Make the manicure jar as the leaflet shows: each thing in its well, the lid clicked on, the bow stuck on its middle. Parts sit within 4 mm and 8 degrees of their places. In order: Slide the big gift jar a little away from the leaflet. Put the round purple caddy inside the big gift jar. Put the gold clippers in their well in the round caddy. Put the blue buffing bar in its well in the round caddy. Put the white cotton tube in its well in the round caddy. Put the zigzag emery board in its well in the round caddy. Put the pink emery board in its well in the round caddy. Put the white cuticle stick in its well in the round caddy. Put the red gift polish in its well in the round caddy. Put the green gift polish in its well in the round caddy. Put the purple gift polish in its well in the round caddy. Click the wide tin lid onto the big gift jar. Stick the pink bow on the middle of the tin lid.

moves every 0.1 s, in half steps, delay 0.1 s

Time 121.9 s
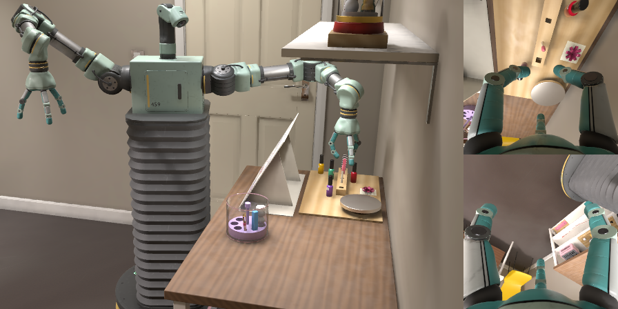C519 R341602658500600500600500501142t500418647i571541647m429541647e312528720 L605646691499600500579500561093t500532647i524486646m411449635e579575756

L515498572500416500500
L516498573500416500500
L516496576500416500500
L515496579500416500500e481496555
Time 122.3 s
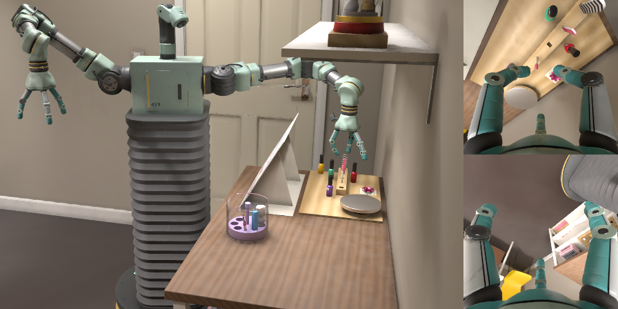C519 R341602658500600500600500501142t500418647i571541647m429541647e312528720 L608646703499600500541500591093t500532647i524486646m411449635e576573765

L519496584500416500500e481504555
L521498590500416500500
L523498596500420500500
L522508601500440500500
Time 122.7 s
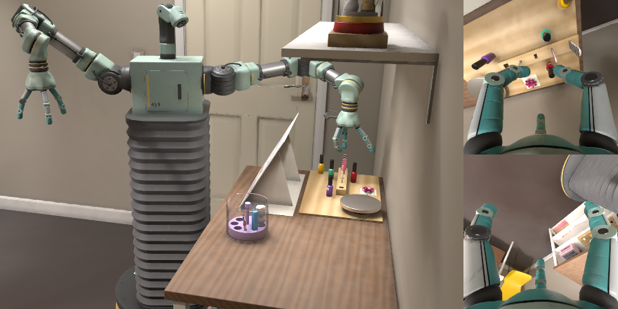C519 R341602658500600500600500501142t500418647i571541647m429541647e312528720 L611646717499600500492500600093t500532647i524486646m411449635e572573775

L522518601502466499500
L517530581
L510538553
L504530525500500500500
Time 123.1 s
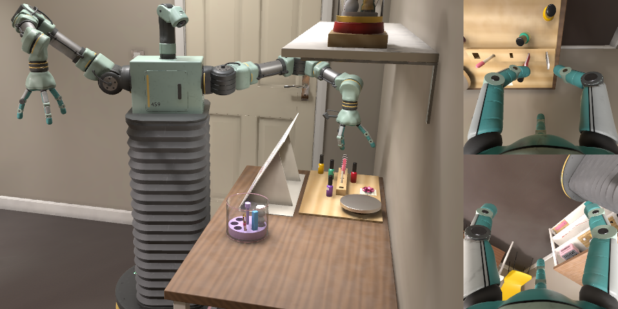C519 R341602658500600500600500501142t500418647i571541647m429541647e312528720 L615650732500600500472500596093t500532647i524486646m411449635e569574782

hold
hold
hold
hold
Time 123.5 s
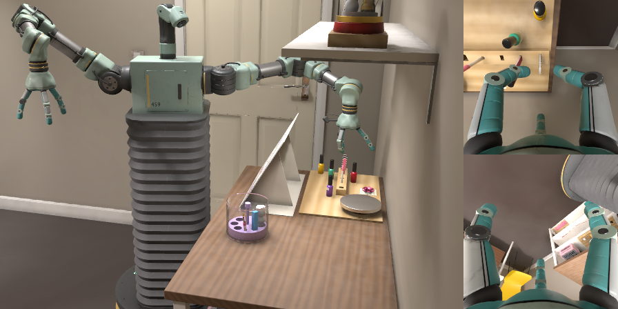C519 R341602657500600500600500501142t500418647i571541647m429541647e312528719 L616653734500600500472500596093t500532647i524486646m411449635e569575783

hold
hold
L497496502
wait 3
L502512499501496504500e509516488
L506528498502492506500
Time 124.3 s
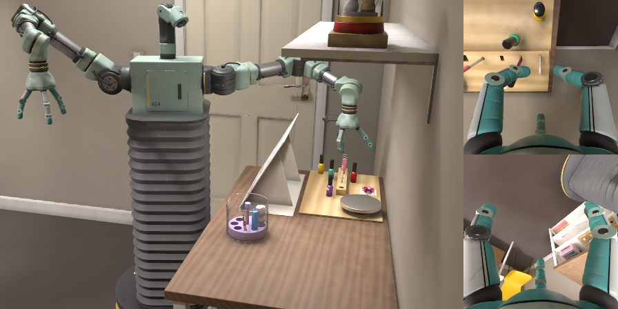C519 R341602658500600500600500501142t500418647i571541647m429541647e312528720 L615653734499600500471500596093t500532647i524486646m411449635e569575783

L508538497502492506500
L504538499
L500524500
L497510502500500500500
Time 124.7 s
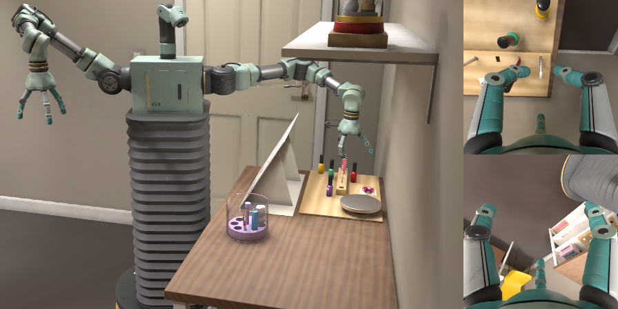C519 R341602657500600500600500501142t500418647i571541647m429541647e312528720 L616660733496600501468498595093t500532647i524486646m411449635e571579780

hold
L497498502
hold
hold
hold
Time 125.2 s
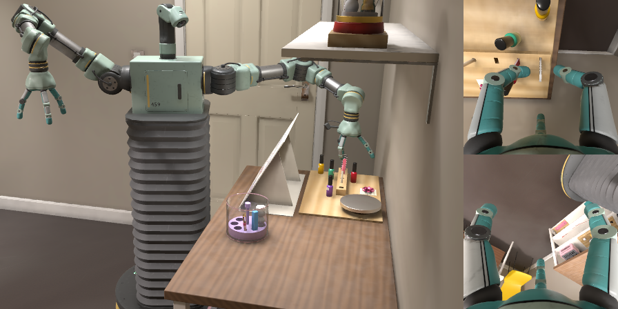C519 R341602658500600500600500501142t500418647i571541647m429541647e312528720 L616660733496600501468498595093t500532647i524486646m411449635e571579779

Lt500490500i494504501m506503504
Lt500493503m514508509
Lt500493503i494504501
Lt500491501i494504501m511506507
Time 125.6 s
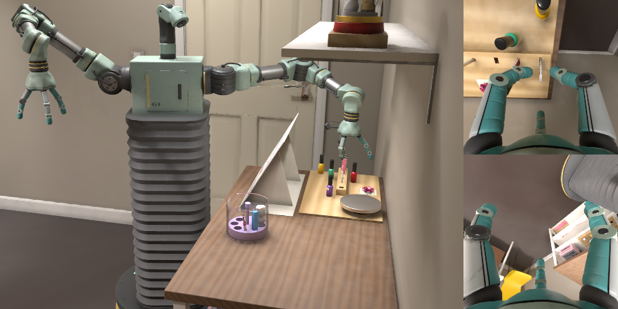C519 R341602658500600500600500501142t500418647i571541647m429541647e312528720 L616660733496600501468498595076t500525649i519489647m422455642e571579779

Lt500487499i494504501m507504504
Lt500486497i493504500
Li492505499
Li493504499
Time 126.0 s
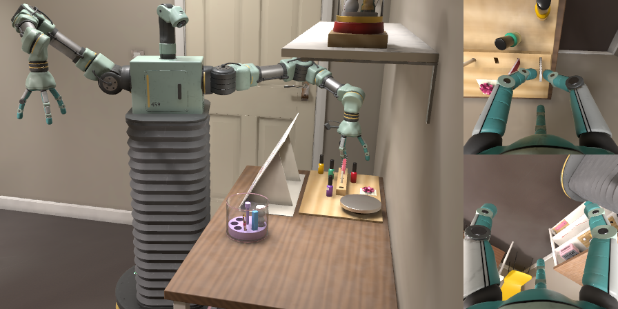C519 R341602658500600500600500501142t500418647i571541647m429541647e312528720 L616660733496600501468498595055t500510647i512494648m428459646e571579779

Li495502499
Lt500498500i495502498
Lt500497499i494503496
Lt500496499i493505495
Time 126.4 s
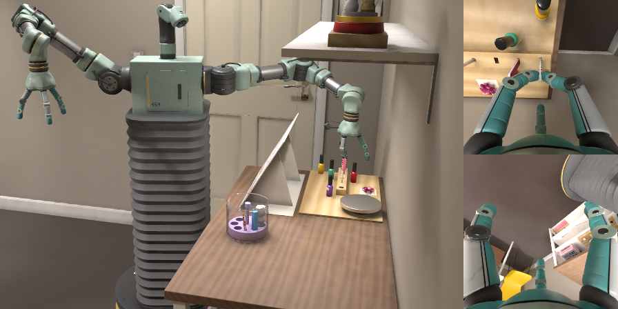C519 R341602658500600500600500501142t500418647i571541647m429541647e312528720 L616660733496600501468498595051t500509647i508494648m429459646e571579779

Lt500496499i492506495
Li492507494
L498488501t500496498i492508494
L498472501
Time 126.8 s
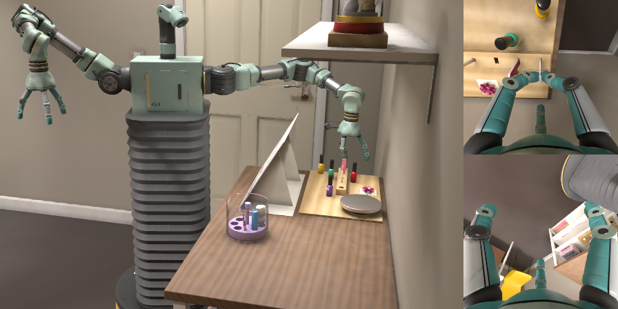C519 R341602658500600500600500501142t500418647i571541647m429541647e312528720 L616660733496600501468498595050t500508647i507495646m429459646e571579779

L500450503
L501434502
L501412502
L502388499e493450500
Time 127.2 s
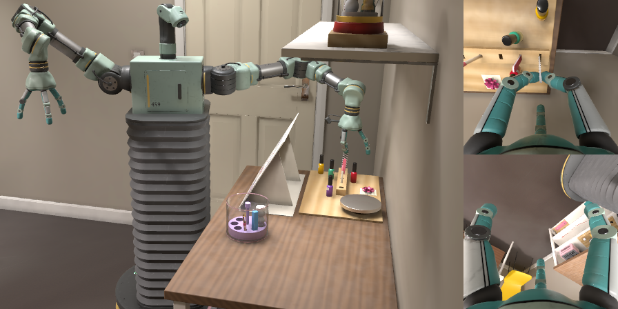C519 R341602658500600500600500501142t500418647i571541647m429541647e312528720 L617650733496600501468498595050t500508647i507495646m429459646e570574780

L499376488e494448495
L493380468
L487408447500514500500
L481446429498540501500
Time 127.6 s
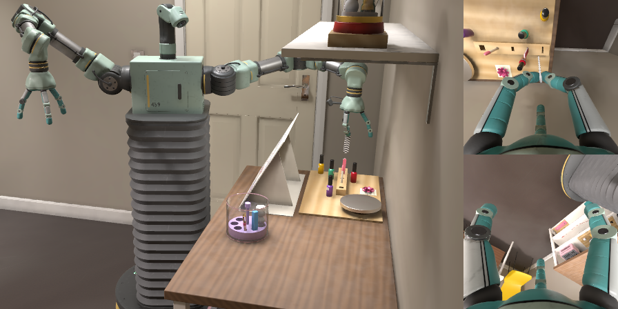C519 R341602658500600500600500501142t500418647i571541647m429541647e312528720 L616631729497600501470498595050t500508647i507495646m429459646e570565778

L477476424498564501500
L477494427496578501500
L479496433496582501500
L480498437496584501500e516504462
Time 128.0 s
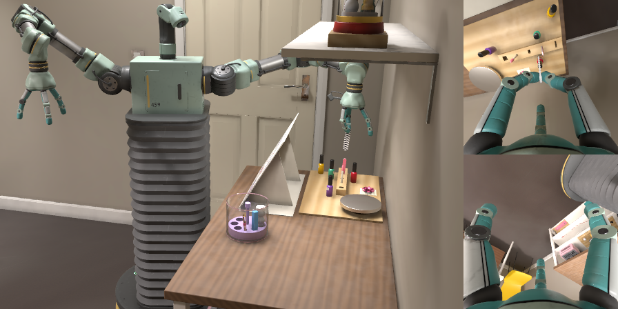C519 R341602657500600500600500501142t500418647i571541647m429541647e312528720 L613629716496600501510499600050t500508647i507495646m429459646e572563771

L481496442497584500500e516506462
L482498443497584500500
L481498446497584500500
L483498448496586501500
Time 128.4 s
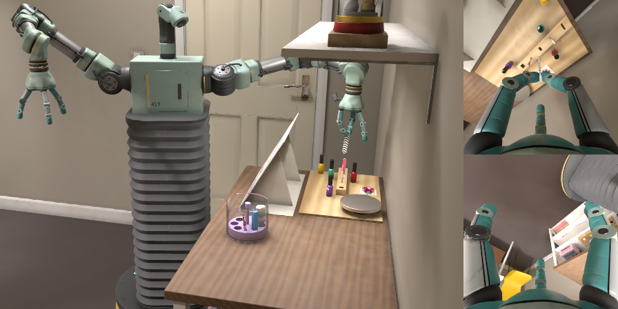C519 R341602658500600500600500501142t500418647i571541647m429541647e312528720 L610629706497600501556501583050t500508647i507495646m429459646e575564765

L484496449496586501500
L485496451497584500500
L483496452497584500500
L483498452497584500500e510510464
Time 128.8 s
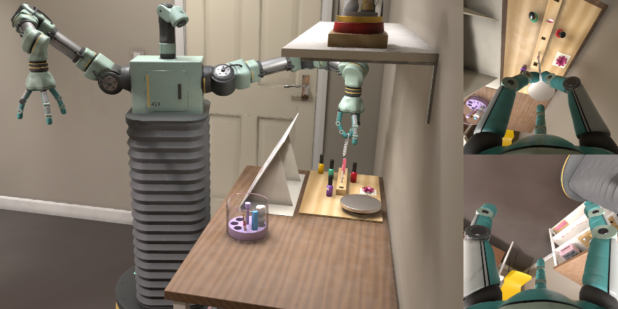C519 R341602658500600500600500501142t500418647i571541647m429541647e311528720 L607629697497600501589502546050t500508647i507495646m429459646e577564758

L485496454497586500500e510514464
L485496454497586500500
L486496455497584500500
L484498457497584500500
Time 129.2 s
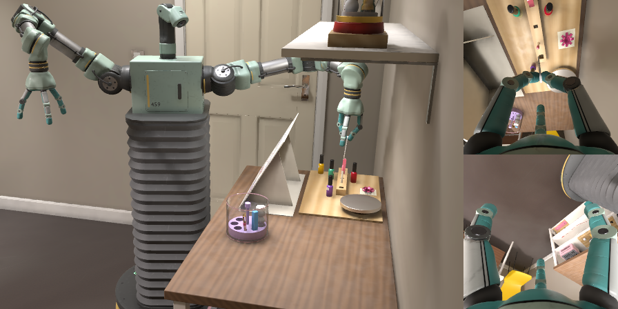C519 R341602658500600500600500501142t500418647i571541647m429541647e311528720 L605629689498600501600502498050t500508647i507495646m429459646e578565753

L484498457497584500500
L483498455497586500500
L484496457497586500500
L484496457497586500500
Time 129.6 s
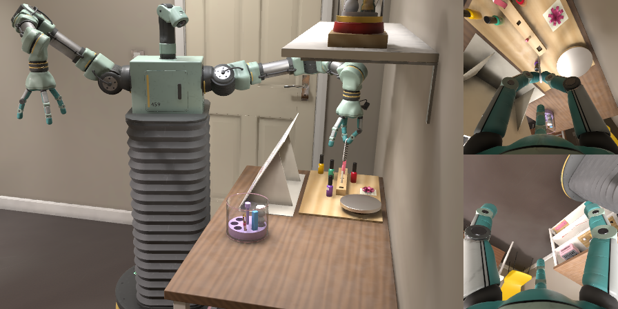C519 R341602658500600500600500501142t500418647i571541647m429541647e311528720 L603629681498600501587502450050t500508647i507495646m429459646e579567746

L484496457497584500500e508528458
L486498455497584500500
L484498457497584500500
L484498457497586500500
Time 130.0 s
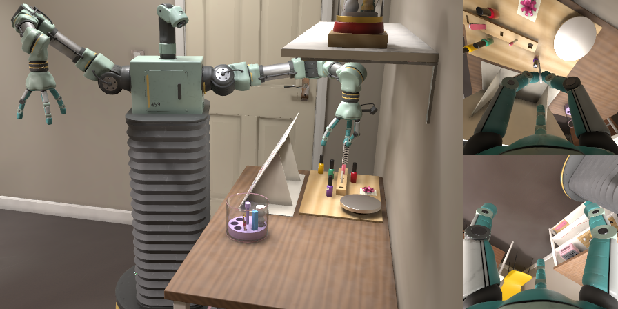C519 R341602658500600500600500501142t500418647i571541647m429541647e312528720 L601629673499600501552501415050t500508647i507495646m429459646e580571740

L483496455499586498500
L484498457499586498500
L483498458499584498500e502602438
L483498458498584501500e497596437
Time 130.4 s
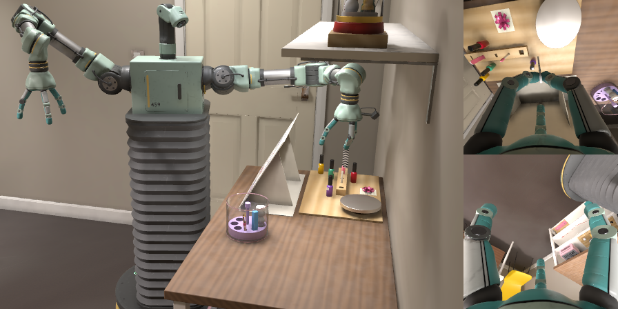C519 R341602658500600500600500501142t500418647i571541647m429541647e311528720 L598629665500600501505501400050t500508647i507495646m429459646e581582732

L479496453498584501500e493566435
L478496451499586498500e492528440
L475496451499586498500e493506448
L476496453499586498500e492498453
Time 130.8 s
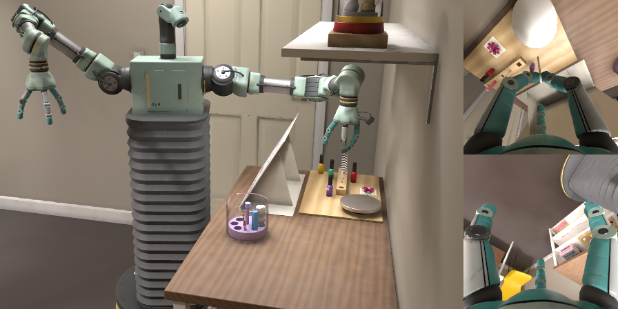C519 R341602657500600500600500501142t500418647i571541647m429541647e311528720 L595629657499600500457500410050t500508647i507495646m429459646e580590722

L475496451499586498500e492492453
L477496450499586498500e491488452
L474496447499586498500e488488449
L470496445499586498500e487488450
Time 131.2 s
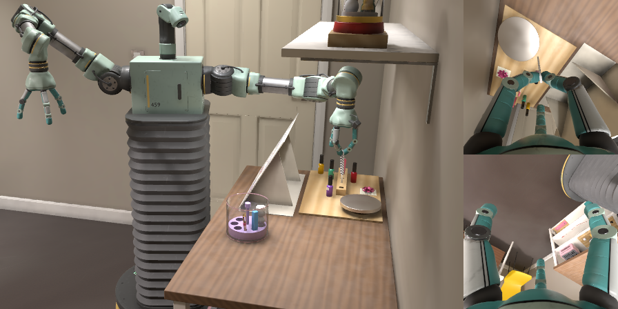C519 R341602658500600500600500501142t500418647i571541647m429541647e312528720 L591629648500600500419500442050t500508647i507495646m429459646e578588715

L466496443499586498500
L461496439499584498500
Re502500493 L454496434499574498500e477488434
L443496423498556501500e471486424
